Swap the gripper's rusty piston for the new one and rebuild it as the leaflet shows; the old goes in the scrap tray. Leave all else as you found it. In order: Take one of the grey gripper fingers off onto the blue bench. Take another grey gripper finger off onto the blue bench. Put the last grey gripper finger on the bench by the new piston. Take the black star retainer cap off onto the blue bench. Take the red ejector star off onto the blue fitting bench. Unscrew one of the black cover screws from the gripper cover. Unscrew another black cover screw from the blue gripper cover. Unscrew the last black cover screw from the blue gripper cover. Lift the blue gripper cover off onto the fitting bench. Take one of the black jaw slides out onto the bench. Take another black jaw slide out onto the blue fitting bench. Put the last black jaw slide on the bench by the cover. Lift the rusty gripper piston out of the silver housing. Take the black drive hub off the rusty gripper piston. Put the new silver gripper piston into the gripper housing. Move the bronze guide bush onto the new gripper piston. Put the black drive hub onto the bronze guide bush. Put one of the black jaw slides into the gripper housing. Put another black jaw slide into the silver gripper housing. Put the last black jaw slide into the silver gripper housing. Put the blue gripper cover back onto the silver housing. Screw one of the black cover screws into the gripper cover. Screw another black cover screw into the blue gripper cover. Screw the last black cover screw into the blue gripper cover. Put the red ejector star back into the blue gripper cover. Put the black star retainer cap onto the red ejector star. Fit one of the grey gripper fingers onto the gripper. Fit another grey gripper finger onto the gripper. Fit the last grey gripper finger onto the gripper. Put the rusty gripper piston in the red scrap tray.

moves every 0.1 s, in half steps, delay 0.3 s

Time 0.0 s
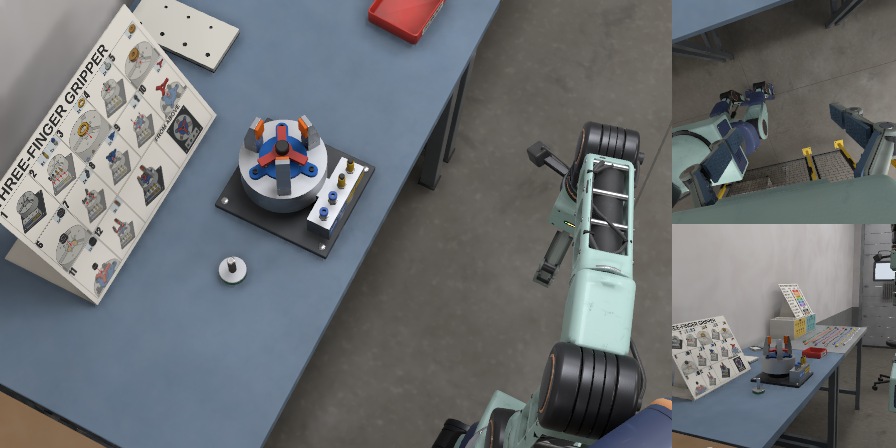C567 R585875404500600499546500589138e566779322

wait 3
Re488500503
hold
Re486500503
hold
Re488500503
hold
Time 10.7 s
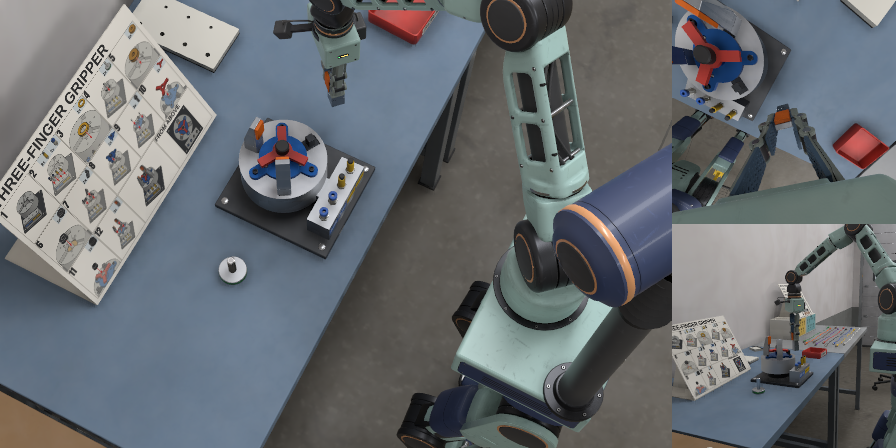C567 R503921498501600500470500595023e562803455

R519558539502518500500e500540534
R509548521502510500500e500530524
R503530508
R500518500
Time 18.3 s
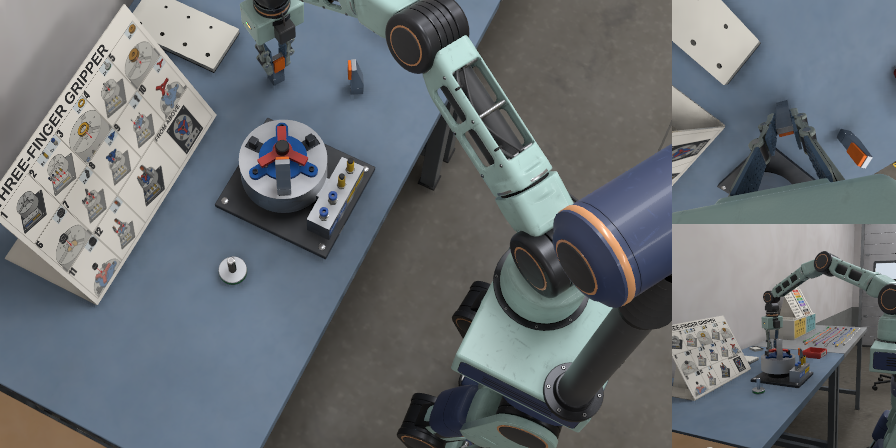C567 R476944520500600500584500555027e534836466

R500482498
R500464500
R500448500
R502442496
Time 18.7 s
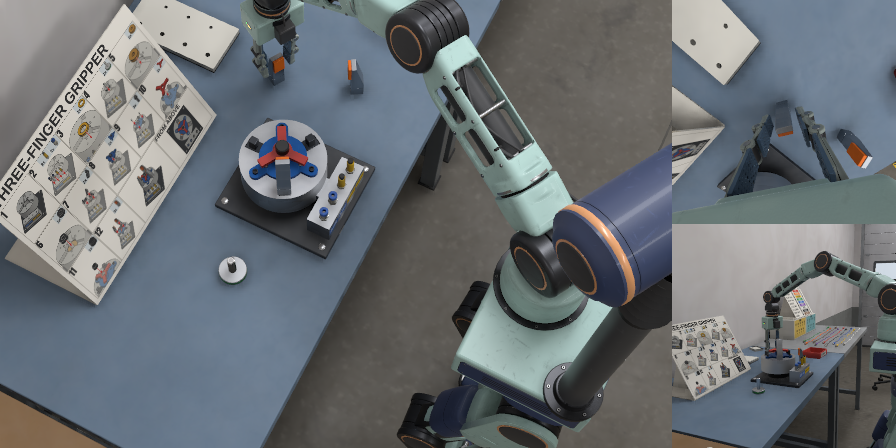C567 R476943520500600500584500555042e534835466

R503446482500506498500
R503452462500512498500
R502452438500516500500
R505452420498518500500
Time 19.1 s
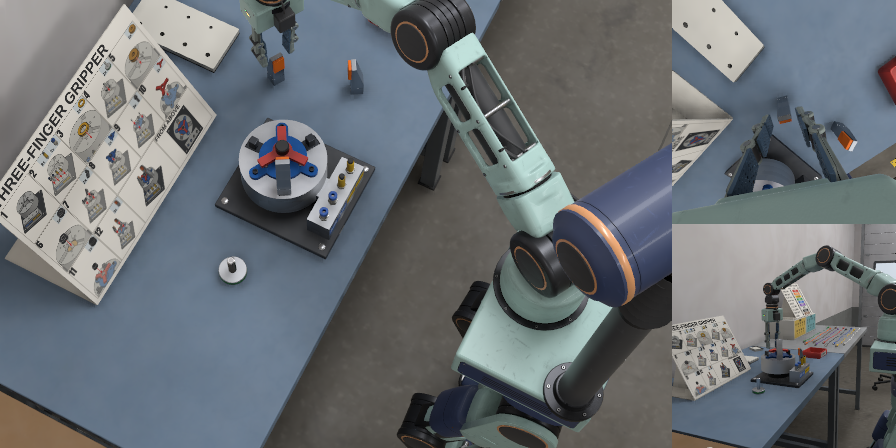C567 R476932520500600500584500554043e535830464

R506454409498520500500
R506458405500522498500
R508460405500522498500e520438444
R508462405498520500500
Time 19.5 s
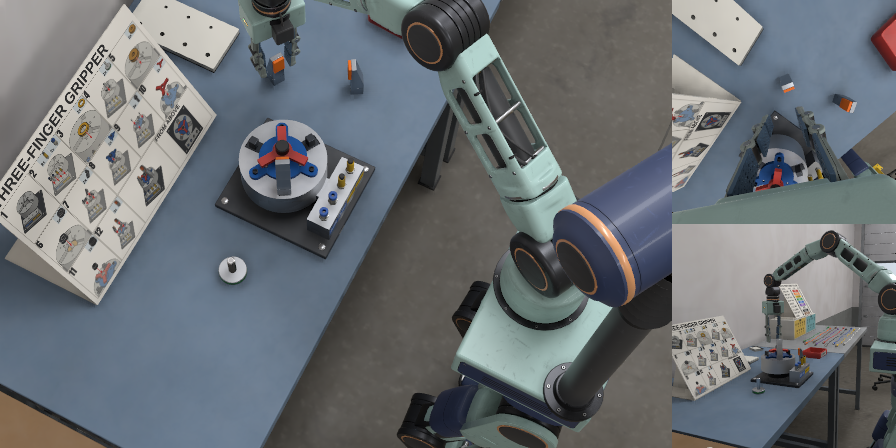C567 R477922505500600500590500543043e538816456

R508464405498520500500
R505466403498520498500
R505468399498520498500
R505472401498520498500
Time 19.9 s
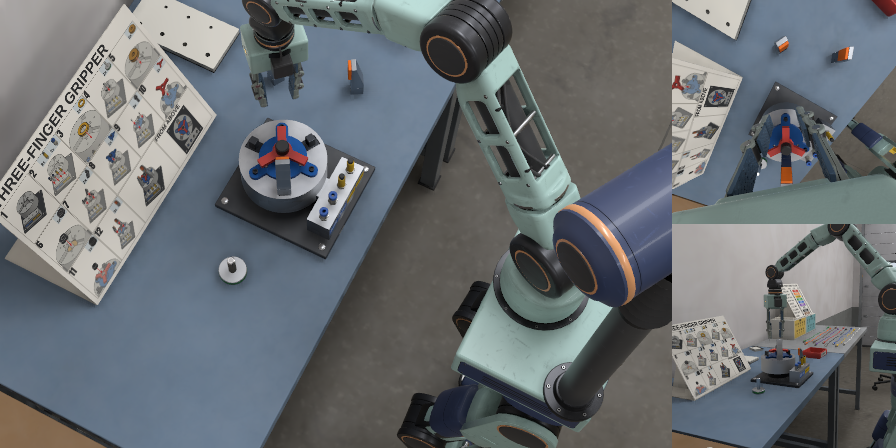C567 R478913485500600501596500528043e542802443

R506480409498520500500
R505490420498516500500
R504508446498510498500
R500524470498508498500
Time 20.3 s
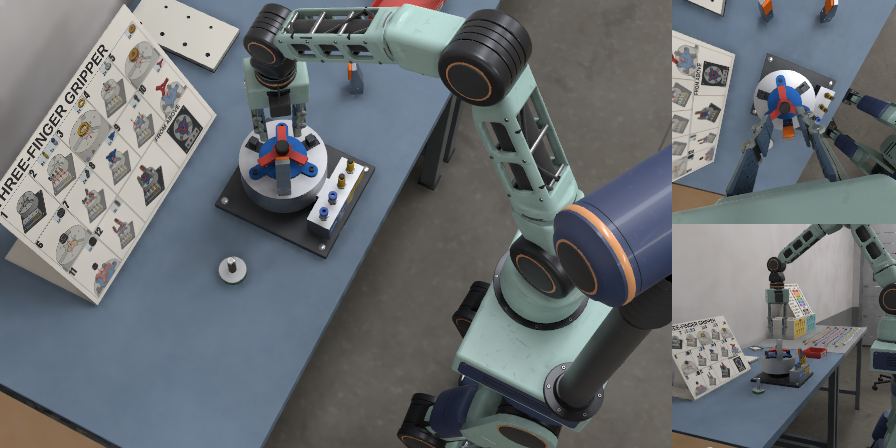C567 R480907464500600501599500513043e547793430

R499544488
R500554496
R500548500
R500534502
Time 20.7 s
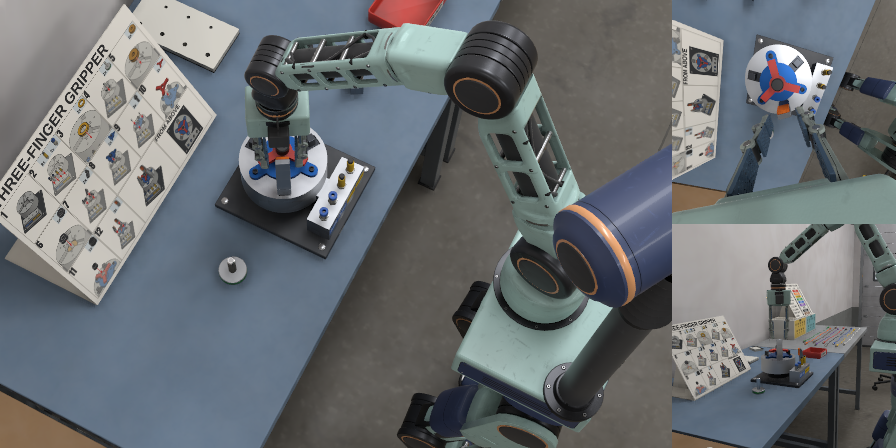C567 R480909454501600500600499505043e548790424

R500516502
R500504500
hold
R500498500500500500460
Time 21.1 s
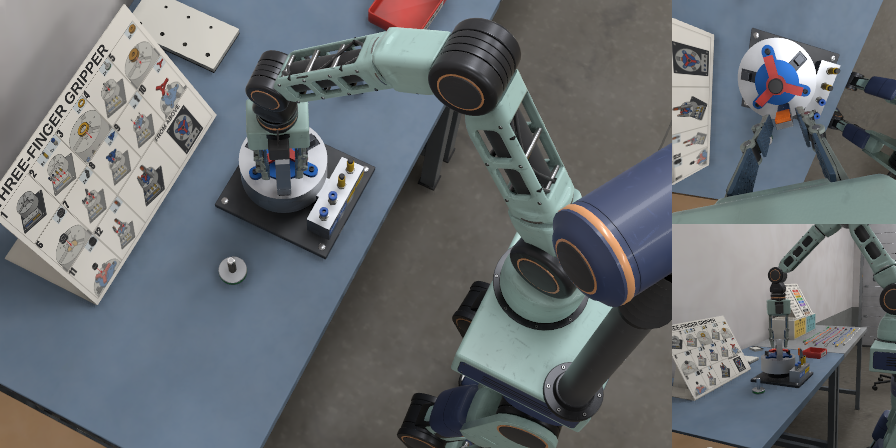C567 R480919453501600500600499505043e543793427

R500500500500500500460
R500500500500500500460
R500500500500500500463
hold
hold
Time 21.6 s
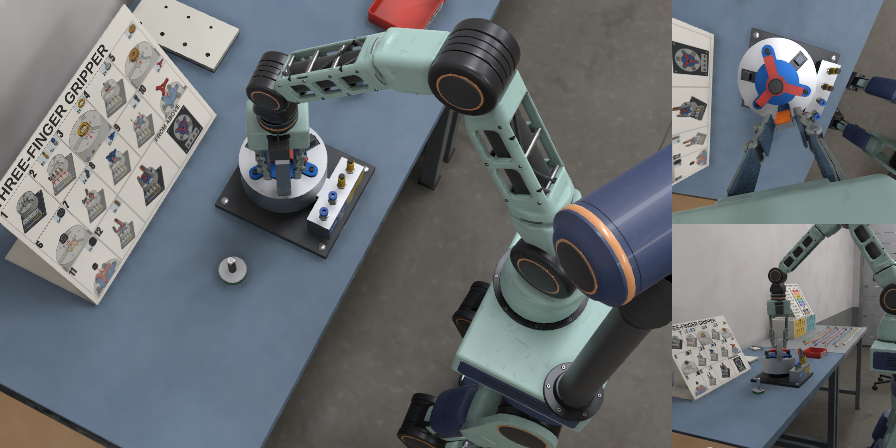C567 R480919453501600500600499505031e543793427

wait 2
R500492500
R500480500
R500460500
R500448498
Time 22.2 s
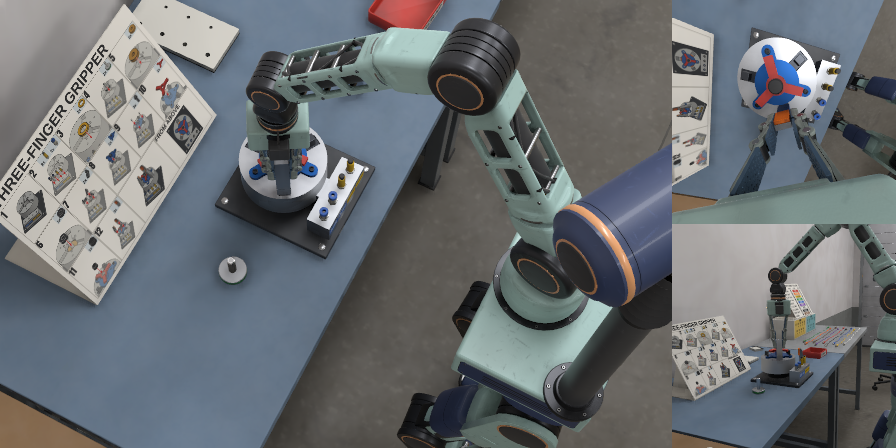C567 R480919453501600500600499505023e543793427

R496454496
R487468493
R469494480500502500500
R450518465500504500500
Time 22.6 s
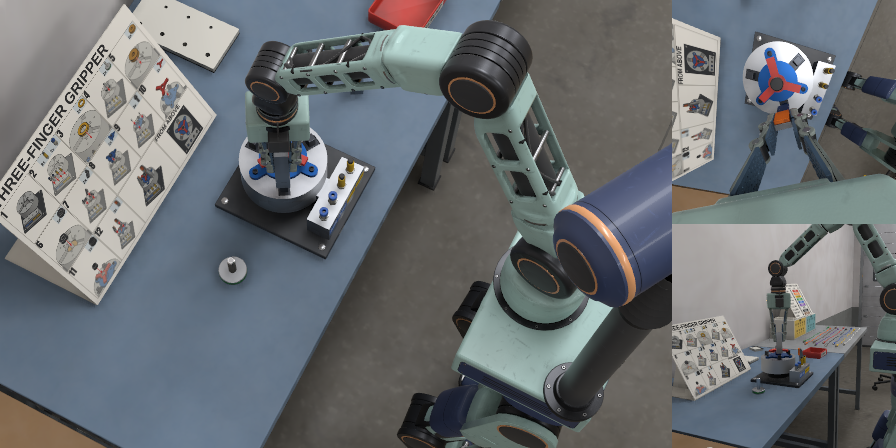C567 R480910453500600500600500505023e546791424

R433538454500506500500
R426548451500508500500
R425556451500508502500e436544504
R426560451500506502500e436546502
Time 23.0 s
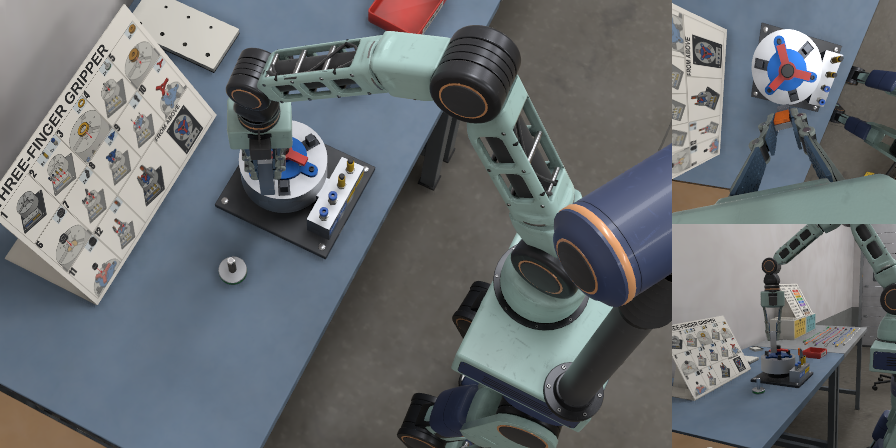C567 R472910448501600500600499503023e543792423

R430564451500506502500e434550496
R431566453500506502500
R437568458500506502500
R445568464500506502500
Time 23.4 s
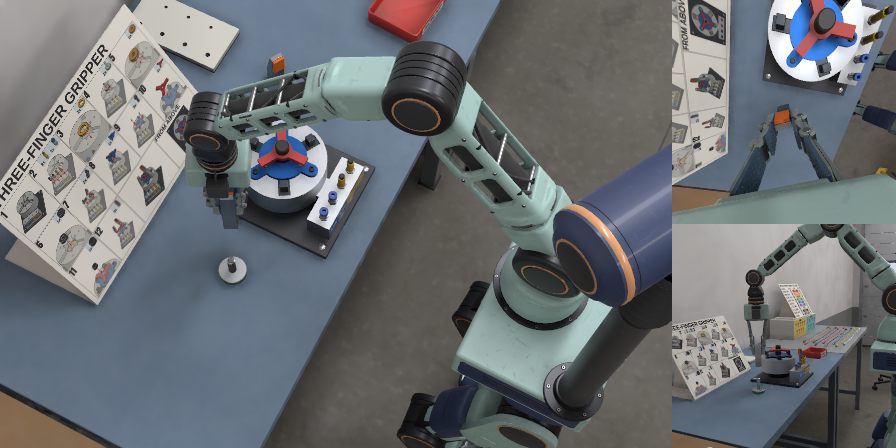C567 R456923437502600500600498498023e529801424

R462560475
R479548487500504502500
R494530498
R500520500500500502500
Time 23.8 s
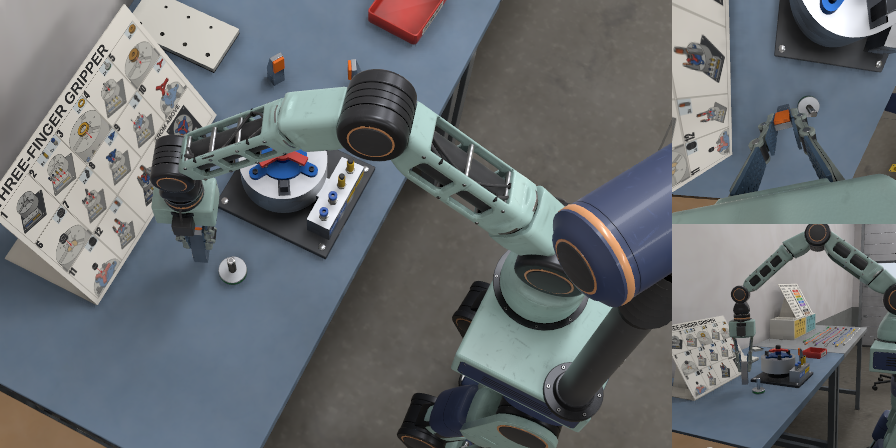C567 R444938428502600500600498494023e515814421

hold
hold
hold
hold
